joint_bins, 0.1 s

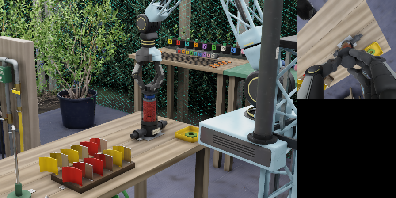R joints -5 23 -4 109 2 48 124, 667 22 242, 0 0 -100, -54 -84 1, 39, tips 0 -26 175, 30 16 175, 0 36 179, -30 15 175. Torso joints 513. Camera -770 1302 745, 72 -64 -28, -66 -75 0

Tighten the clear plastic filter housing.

125 128 124 128 130 128 161 40 128 128 128 128 128 128 128 128 128 128 128 128 128
